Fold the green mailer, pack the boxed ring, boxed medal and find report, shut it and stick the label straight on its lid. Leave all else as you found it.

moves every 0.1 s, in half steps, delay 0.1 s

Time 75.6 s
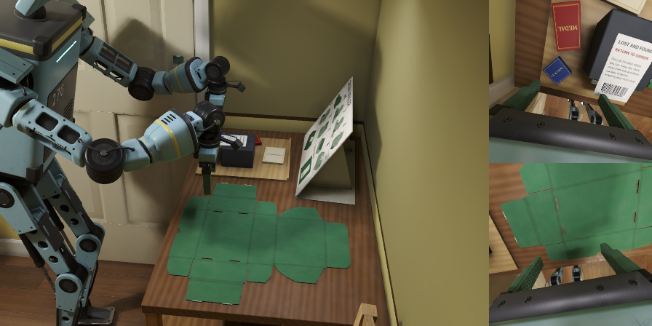C532 R475730589500600500493500400110e411688548 L476737693501600500494500400110e407709716

hold
B501499500
B502495499
B505490499
B507485498
B509480497
B511475496
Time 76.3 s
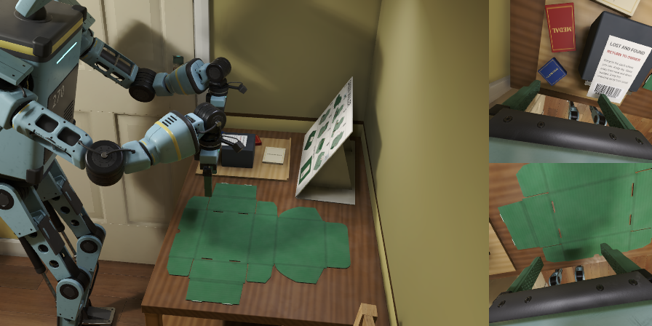C532 R477730584501600500493500400110e412688544 L478737689501600500494500400110e409709712

B513472496
B515470496
B516467496
B517465495
B517464495
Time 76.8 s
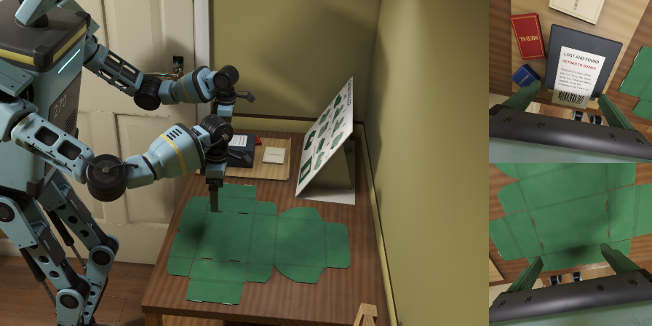C532 R482730566501600500492500400110e417688527 L485737671501600500492500400110e417709694

B517464495
B517464495
B516465495
B515467495
B515469496
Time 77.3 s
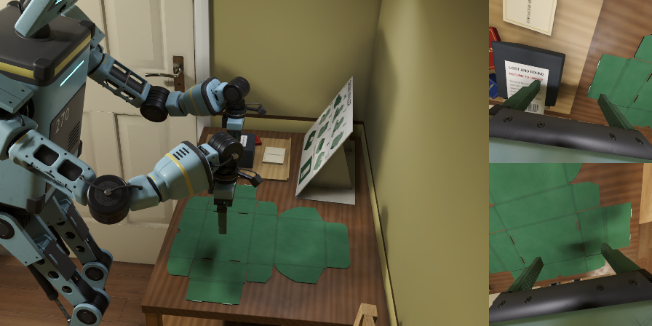C532 R489730542500600500490500401110e423688505 L494737647500600500490500400110e426709672

B514472496
B512476497
B509480497
B507484498
B505489498
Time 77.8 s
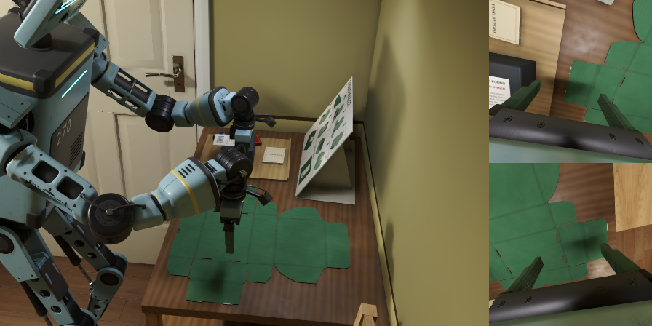C532 R494730525500600500488500401110e427688489 L500737630500600500489500401110e432709656

B503494499
hold
hold
hold
hold
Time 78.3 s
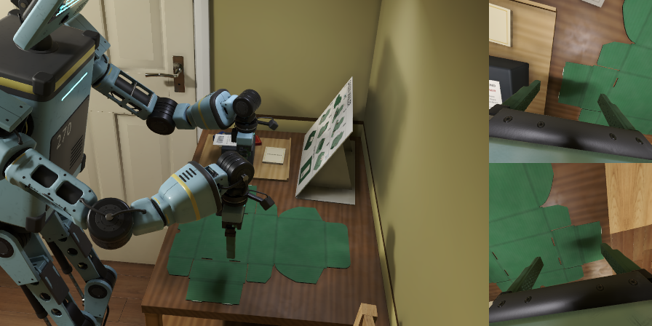C532 R495730522500600500488500401110e428688485 L502737626501600500488500401110e434709652

hold
hold
L502498499
L506490495499500496500
L512480489500502490500e507490510
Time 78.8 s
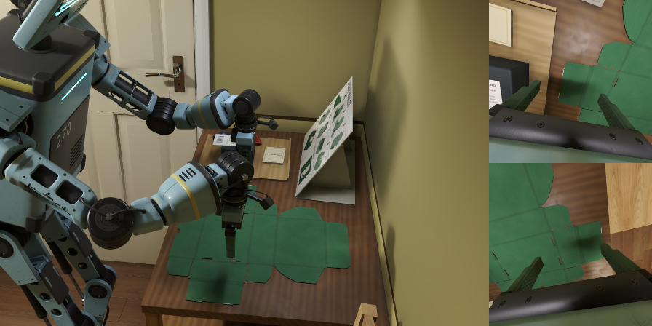C532 R494730522500600500488500401110e428688485 L502737626501600500489500401110e434709652

L516470481501504487500e512482516
L520460476499504486500e517476517
L519454469498506484500e518472519
L519448464498508480500e519468523
L512446459496508481500e520462528
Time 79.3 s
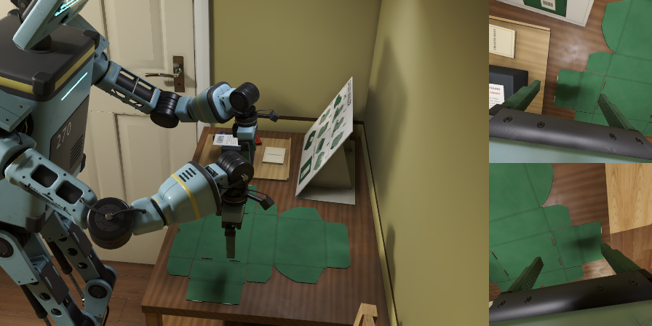C532 R494730522500600500488500401110e428688485 L506728621513599500485502401110e437703656

L505450455496508481500e521458532
L496456454496510484500e520454535
L486462456495510489500e518450536
L474472460494510492500e515448538
L463484465495510496500e510446542
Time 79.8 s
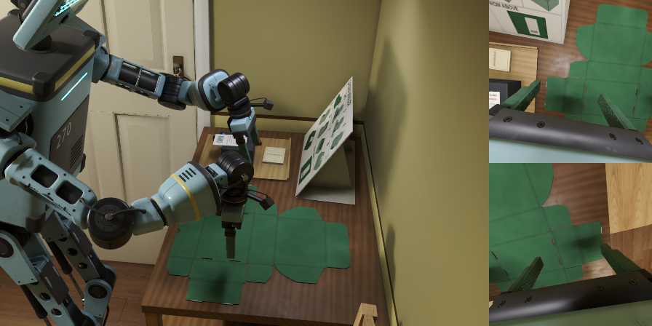C532 R494730522500600500488500401110e428688485 L506715608529596495477502403110e443692664

L453496475494506502500e508448541
L444506484495504506500e503446542
L437516494497502512500e499448540
L435520505496498515500e498450538
L432526512497494520500e494454539
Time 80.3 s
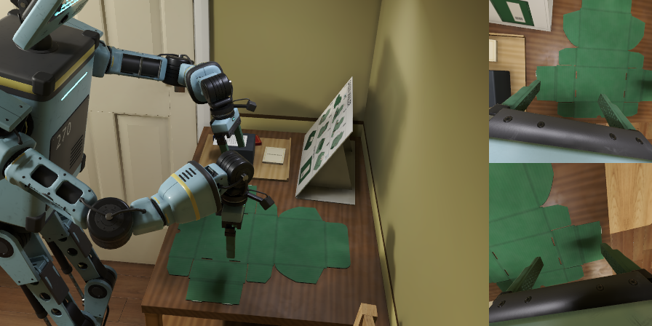C532 R495730522501600500488500401110e428688485 L492715602526596490472497404110e444677676

L431528517498492521500e491458536
L435524522500490520500e489460533
L436526524500488520500e489468530
L445520522498488518500e489472525
L451516521500490517500e489478523
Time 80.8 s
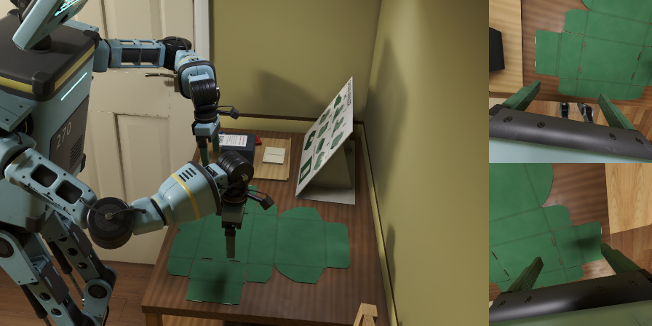C532 R494730522500600500488500401110e428688485 L474722607510599490481492402110e442666685

L460510516501492514500e492482516
L471510514500492510500e494488512
L483504507499496506500e496492508
hold
L498500501
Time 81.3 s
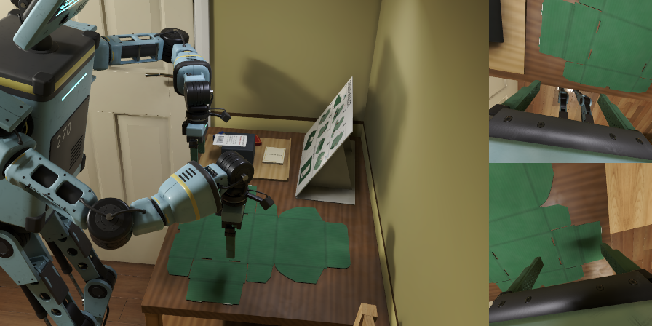C532 R494730522500600500488500401110e428689485 L464725611500599489490490401110e440662689

hold
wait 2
R500498500
R501492502499500496500e500492493
R502482506499498491500e500484483
R498474511499496488500e499476474
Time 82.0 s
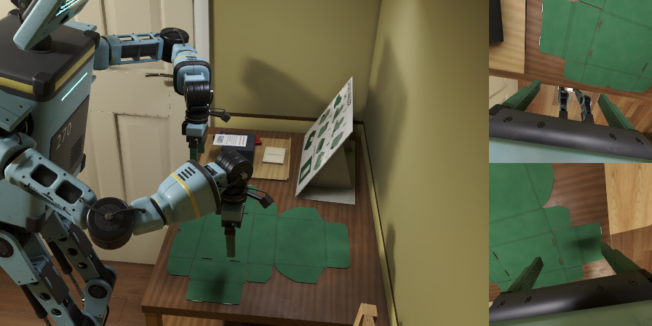C532 R495729522503600500488500401110e428688484 L464725611499599490489490401110e440662689

R491472514501496487500e497470465
R482470516502494486500e493460456
R467476516505494489500e489456451
R450484516505494494500e487452448
R433494513504496499500e483452446
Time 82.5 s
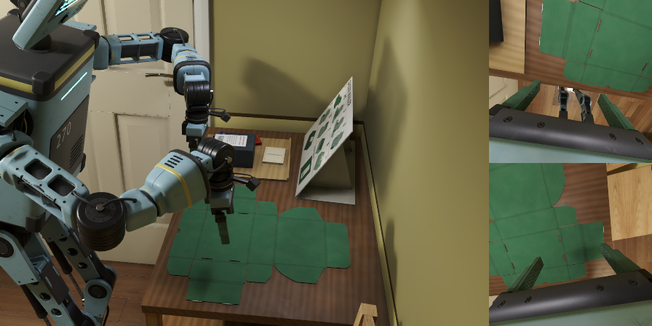C532 R489722526514599501493502400110e426679474 L464725611499599490489489401110e440661689

R420502508506498505500e480454448
R412508504509500509500e475456451
R408514499509502513500e473460455
R413514496506504515500e476466463
R426512496505504514500e480474472 L500502500
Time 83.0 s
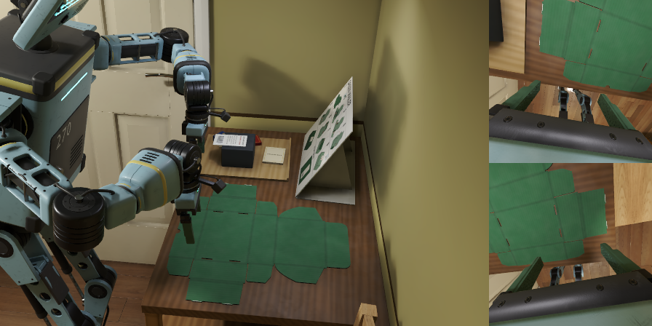C532 R466724528508599508493508401110e420666461 L464725611499599489489489401110e440662689

R443508496505504511500e482480478
R464504498504502509500e489488488
R484502499
hold
hold
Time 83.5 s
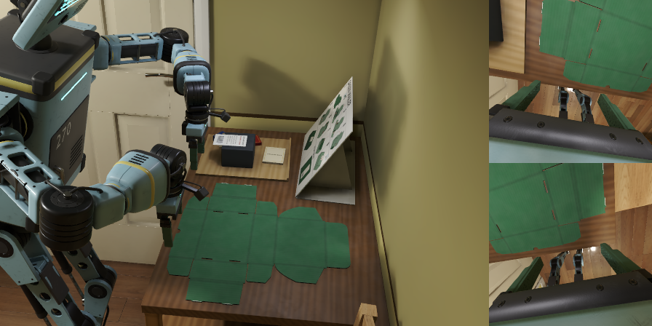C532 R456725527501599511490511401110e416662456 L464725611499599490489490401110e440662689

hold
hold
R498512501e502524499 L499510498500500503500e503524500
R498530501500500503500e503560498 L497528500501500504500e504560502
R497546500e506588495 L496546501e505588504
R500548500501500502500e506596495 L500550500500500500500e505594504
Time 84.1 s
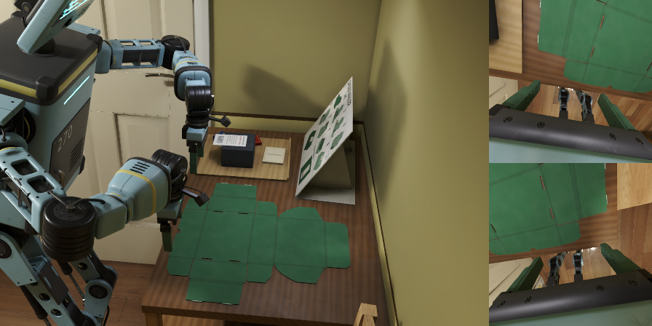C532 R455730527499599511490510401110e417668455 L464730611497599490490490401110e440668689

R498552501e505596497 L500552500e505594504
R500544500e506584498 L500544500e506582501
R502538499e506574498 L500538500e506574501
R501536502499500498500e506570501 L502536499e504570499
R503534500e504568502 L502536499e503566498
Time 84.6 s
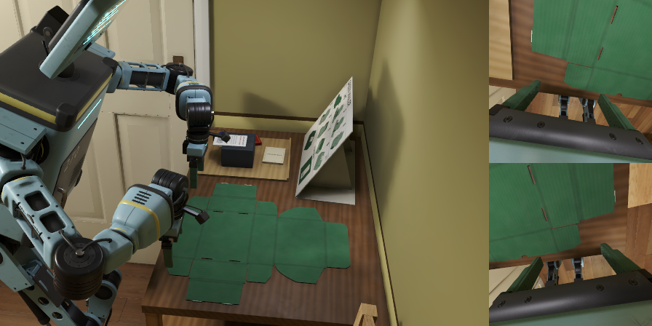C532 R455743527499599511490511401110e418693454 L464743612497599490490490401110e441692690

R501534502499500498500e504564502 L502534499e503562498
R502532499e504560502 L502530499e503560498
R502532499e502564503 L500532500500500497500e502564496
R502526499500500497500e502566506 L502528499e501566494
R503514500e503554508 L502514499e501554492
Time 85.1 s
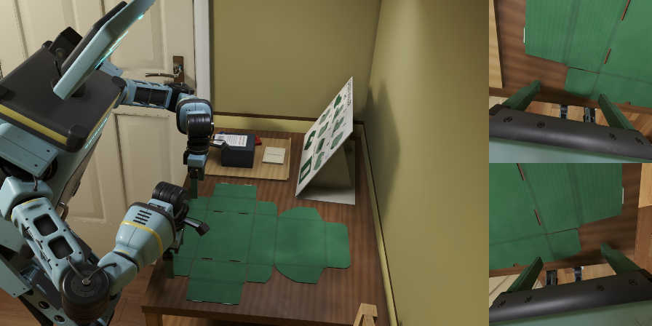C532 R455752527500599510490510401110e419711455 L464752611498599490490490401110e442710689

Re501530509 Le498530494
hold
L500502500500500500500
hold
hold
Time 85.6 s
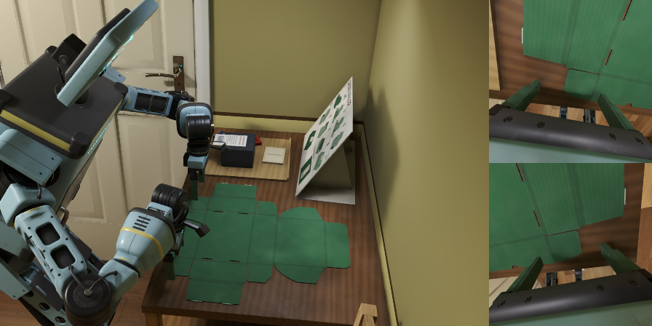C532 R456753527501599511490511401110e419718456 L464753611499599490489490401110e442717688

R500500500500500500483 L500502500500500500483
R500500500500500500465 L498502501500500500465
R500498500 L498502501
R500498500500500500466 L498502501500498500463
L498504501
R502500499500502500477 L498504501500500500474
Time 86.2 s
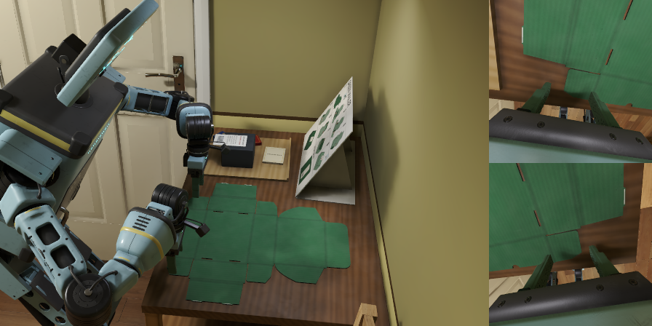C532 R456753527501599511490511401063e419718456 L464753612499599490490490401066e442717688

hold
L499502498
hold
hold
hold
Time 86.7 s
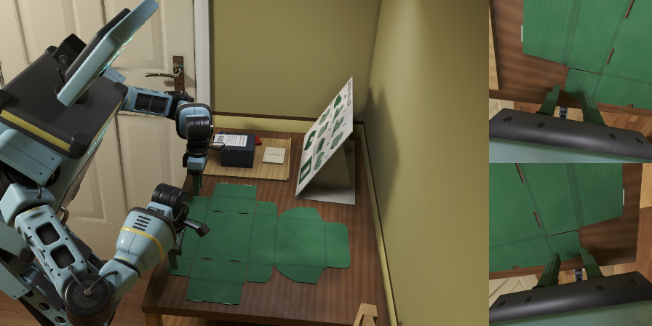C532 R456753527501599511489511401040e419718456 L464754612499599490490490401040e442717688

R499526496 L502520496
R499550491498498501500 L503540493
R497546492 L501538494
R499526498 L500524497
R500512500 L499512498
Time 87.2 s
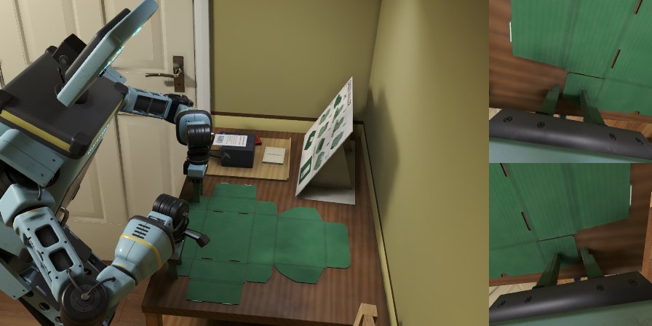C532 R456760526501600510490510401040e417720456 L464760610499599490490490401040e441720688

L499510498
hold
hold
R500506507 L500506493
R501504512 L498504487
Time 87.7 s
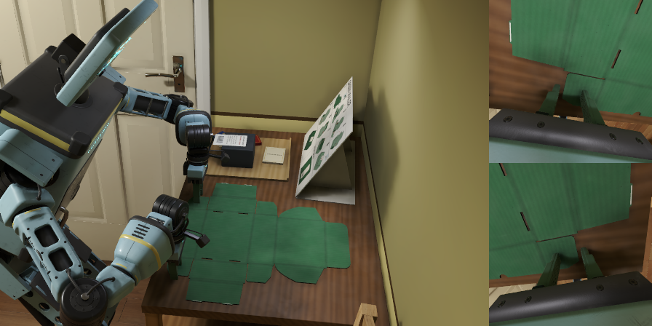C532 R456761526501600509490509401040e416721456 L464760610499600491490491401040e441720687

R502504516503500500500 L498504484497500500500
R501502514 L498502487
R501496512 L499498488
R501488509 L499490491
R500478510 L499478491
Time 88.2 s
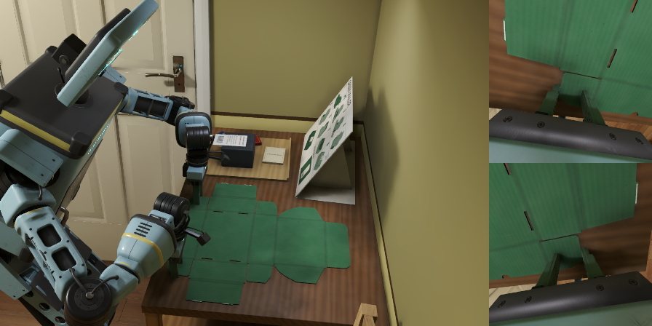C532 R456760528501600508489509401041e418721458 L464760608500600491490491401041e442721685

R499472513 L499470488
R500468517 L498468484
R500470517 L498470484
R500486500510500500500 L500486500491502501500
R499506481516500498500 L501506519484500502500
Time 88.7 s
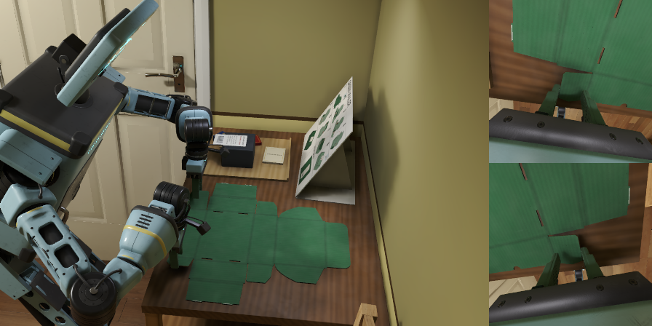C532 R456753529501600509490509401040e421719459 L464753607500600490490490401040e445719684

R498524480516500498500 L501524522484500502500
R497534490513500498500 L501534512487500502500
R499530498 L501530502491500501500
R501518504503500500500 L499518496
R503506510 L499506488
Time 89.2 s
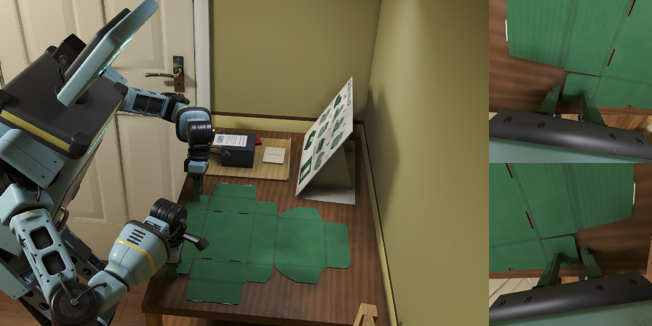C532 R456759526502598520490520403040e412721453 L464759610498598479490479403040e437720691

R502498513 L499500486
R501488512506500498500 L499488488494500499500
R501476509513500498500 L499474491488500501500
R502464516519500499500 L498464484481500501500
R501458526525500497500 L499458474474500501500
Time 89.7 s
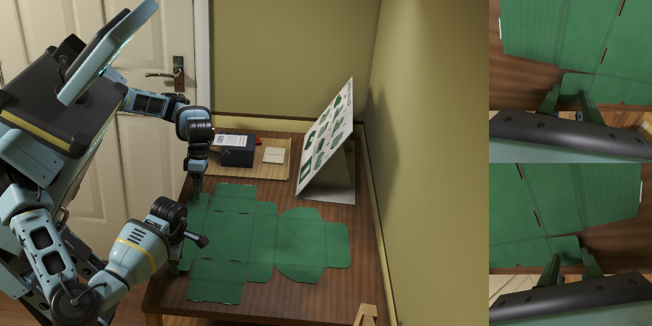C532 R456756528503597526490526404041e412721453 L464756608498597475490475404041e437721691

R502454548533498491500 L495454452466502500500e494498509
R504456564535498487500e496508501 L492456437462502495500
R505468573524498483500e510514515 L491468430472500485500
R505488573511500477500e522522531 L490488428486500481500
R506512570502500476500e522530538 L491512430494500477500
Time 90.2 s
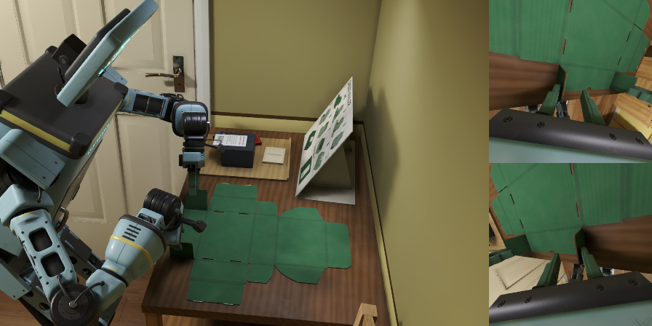C532 R457746543513587548496549413040e412722454 L462746593504587450487451414040e437721691

R506528563499500478500 L492530437496500478500
R502540550500500483500 L491542450497500482500
R501544536501500487500 L494544465498500487500
R501530519500500493500 L497530482
R500512503497500495500 L500512497502500496500
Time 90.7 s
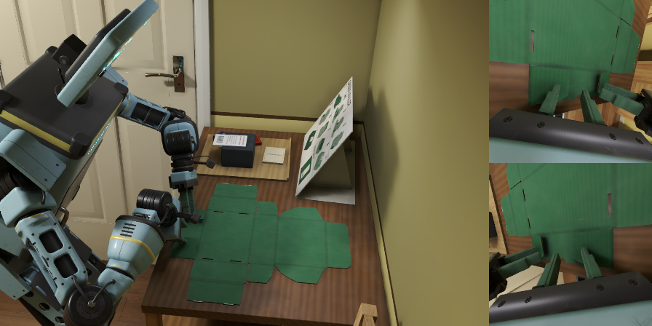C532 R458755557527584547504548412040e415731463 L460754579517584448479452415040e438731681

R498486484483506487500 L502486516513494483500
R498466467469512478495 L505466534526490471495
R497466455459514478500 L508466546535486470500
R499480447456518483490 L510480552541482475484
R500494438454522491500e541470520 L512496561546478482500e539472469
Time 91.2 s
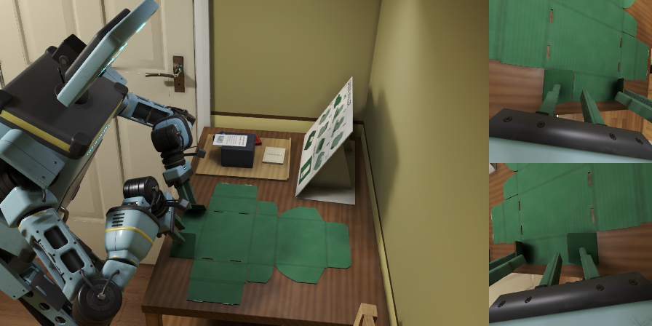C532 R458749550543587523502525403028e420729465 L461749587538587468479474406040e442729677

R500502438456522497500e542458514 L512504561543478488500e540460476
R501504460472514498500e527468507 L509502540527486493500e525470487
Le511488495
R500500497
R500498500498500501500 L500500500501500502500
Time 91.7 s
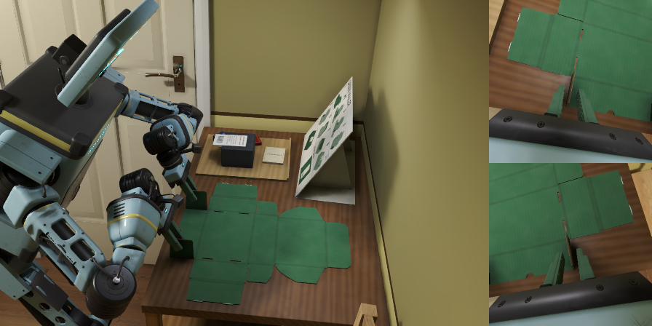C532 R458750540547588495490500401024e428722468 L463749597547588495490499401024e450722672

R500500500 L500500500
hold
hold
hold
R500500500500500500476 L500500500500500500476
hold
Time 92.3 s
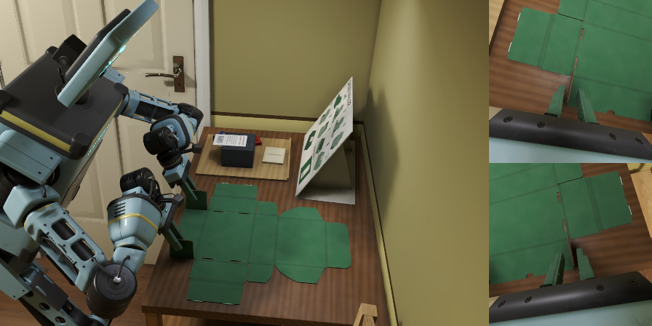C532 R458749540547588495490500401024e428722469 L463749597547588495490500401024e450722672

hold
hold
hold
hold
hold
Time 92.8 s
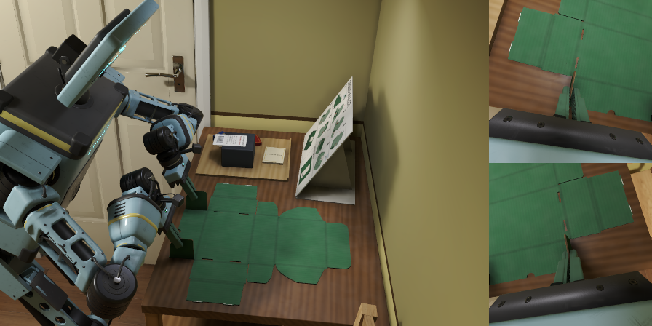C532 R458749540547588495490500401002e428722469 L463749596547588495490500401003e450722672

hold
R508498497501500514500 L508498501502500513500
R519492496502500540500e522454496 L520492500505500538500e523456498
R529490496502500558500e538422495 L530490501509500557500e538422498
R534492495504500564500e540416501 L534492500508500563500e539416492
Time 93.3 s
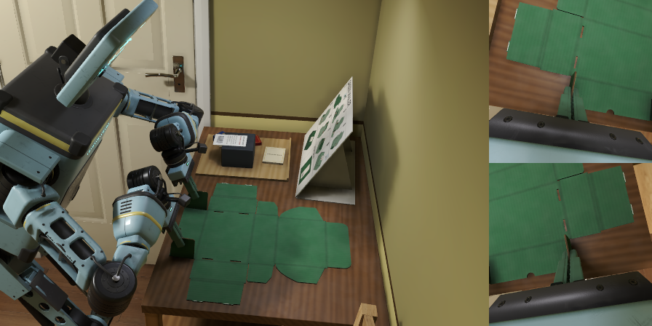C532 R459748540535594497490500401002e430718468 L465748596535594496489499401002e452718672

R533496494505500565500e535430512 L534496500507498564500e533430484
R533502494505500565500e532446524 L533500498508498563500e529450472
R531506495506500563500e534462537 L533506498509500560500e526462457
R531512495504500561500e535470549 L532510499509500560500e526468447
R529516496502500555500e534474557 L532516499507500554500e524472444
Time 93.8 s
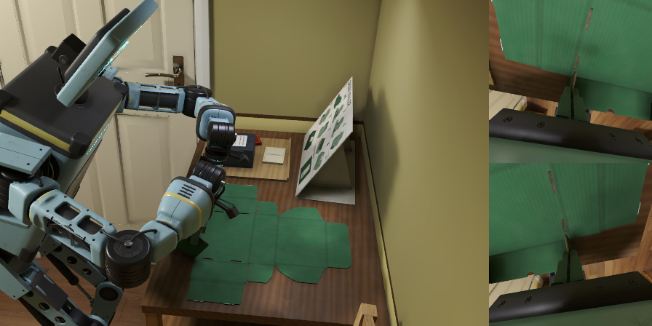C532 R468746539475597503490501401002e440701473 L473746595475597502489499401002e461701666

R529522496501500546500e532480561 L532520499507500544500e520478439
R529526496501498539500e529490568 L532526499507500537500e514488431
R528530495503500528500e521496564 L532528499504500526500e511494440
R524532495500500510500e511498536 L527530500503500508500e506496464
R519532496e504502516 L523532501e502498482
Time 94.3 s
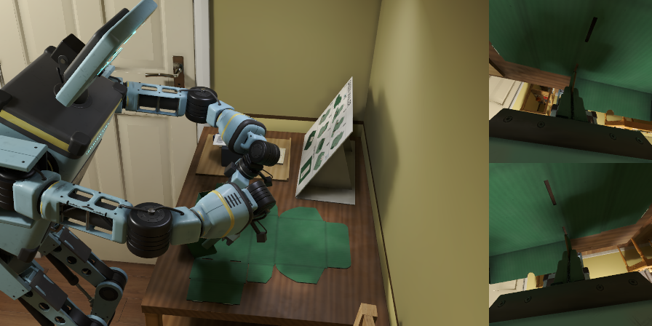C532 R475748538435576507490501401002e449696491 L480748594435576506490499401003e466696648

R516532496e503506510 L518532502503500493500
R512530496498500494517 L514530502503500493517
hold
R502518499
hold
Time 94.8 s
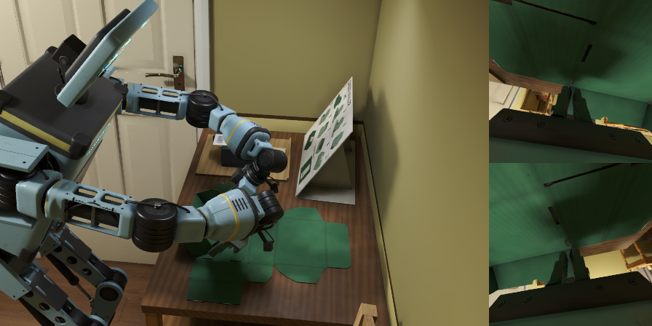C532 R479753537434575507489500401020e450697495 L484753594435575506490500401018e466698644

R510490493499500486516 L512490506498500487516
R532470477499500464500 L538472515494498465500
R540464459501502450520 L545464532489496451520
R521478440507506451500 L531478554485496452500
R502500427509506454522e444480380 L516500570484496457522e464480624
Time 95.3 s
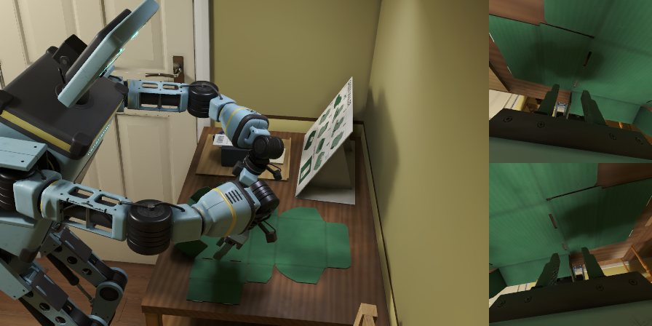C532 R484749533454588507489502401050e447691485 L491748598454589502491498400050e465691655

R495514425506504457500e435488389 L510512576486496461500e455488616
R491522423502502459522e430496403 L508522580489498461522e448496609
R490530421499500461500 L506532580492500461500
R493526436499500468500 L504526564497500468500
R497514468498500484500 L502512533
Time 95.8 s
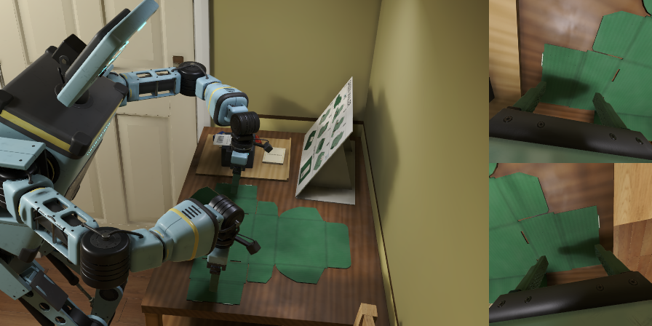C532 R483752511494599511489510401090e429688455 L494752619492599490490489401090e453689686

L501504509500500497500
L502502499500500500500
L500502500
hold
hold
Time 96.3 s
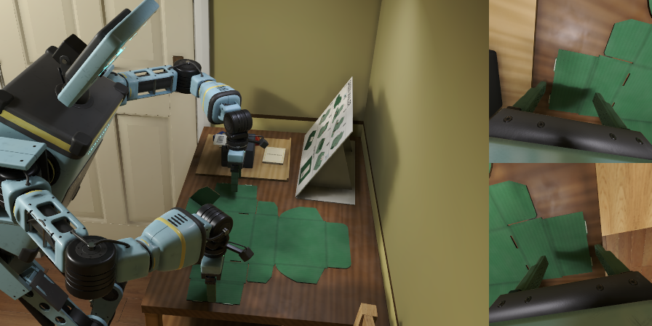C532 R483754507501599510490510401090e425689452 L494754623499599490490490401090e449689690

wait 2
L501502502
hold
L500500500
hold
R500502500 L499502498
R500516500 L499514498
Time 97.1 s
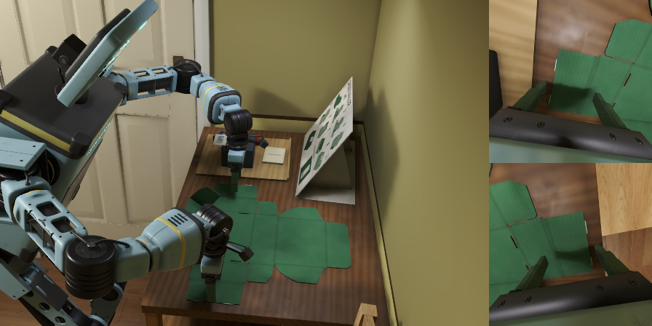C532 R483754507501599510490510401090e425689452 L494754623499599490490490401090e449689690

R500530503 L498528497
R500530503 L499528496
R500520503 L499520496
R500510507 L499510491
R501504512 L498502487
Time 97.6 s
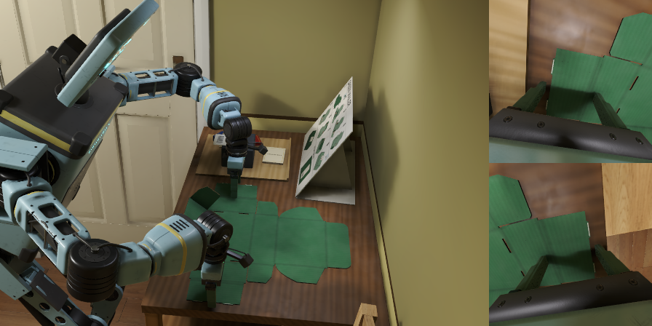C532 R483760508501599510490510401090e425692453 L494760622499599490490490401090e450692689

R501502514 L499502486
R501502514 L499502488
R501496509 L500496493
R500488507 L500488493
R500476507 L500476493
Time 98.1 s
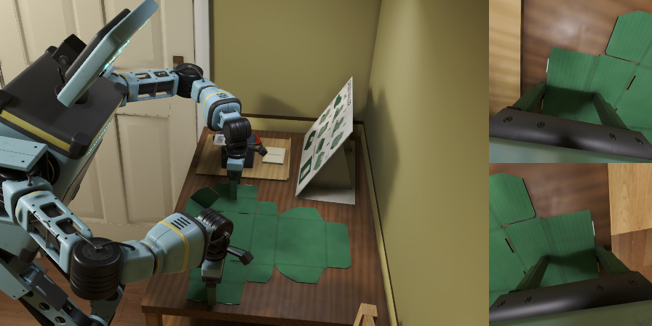C532 R483759510501600509489509401091e427692454 L494759620499600491490491401091e451692688

R500468510 L499466488
R503460518e504480502 L499460481
R503456525e511476509 L497458475
R503456535e514478512 L497456465e513476483
R503460542504498499500 L496460456
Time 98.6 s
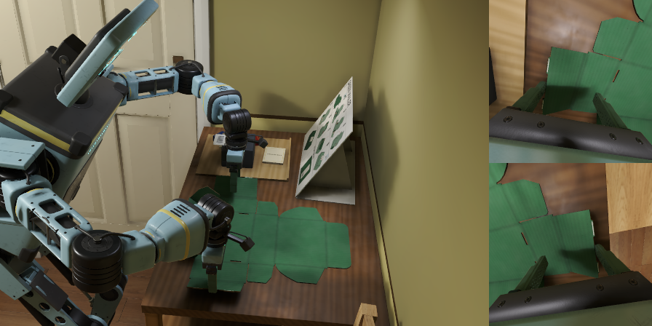C532 R483750513501600509489509401091e428687454 L493750617499600491490491401091e452689687

R505466548 L495466452
R505478545 L496478456
R502496516 L498498487
R499514481 L502514520
R496526464 L504526536
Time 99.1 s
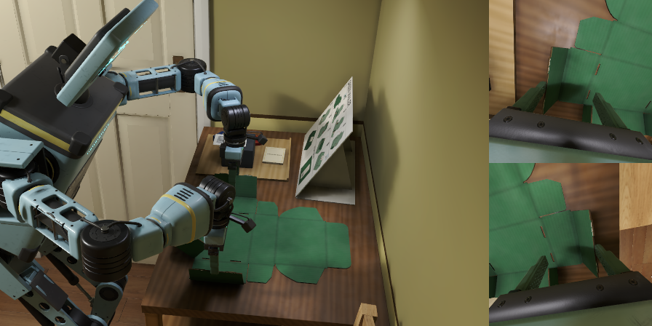C532 R484744520501600509490509401090e432684459 L493743611499600491490491401090e455685682

R498532462 L504532536
R497532465 L503532535
R502528469502500499495 L508530531498500501495
R534516476500500500500e507502507 L540516518
R574504484500500500486e534496534 L576502502500500500490e526496464
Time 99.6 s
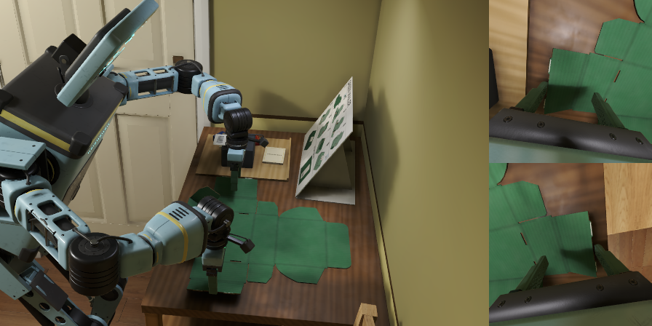C532 R484751510501599511490511401085e427688453 L495751620499599490490490401085e451689688

R594498494 L592498488e538494440
R591500503500500500482 L591498479500500500482e537500434
R575504522 L569504465
R552512539500500500479 L545512453500500497479
R539514548 L530514446
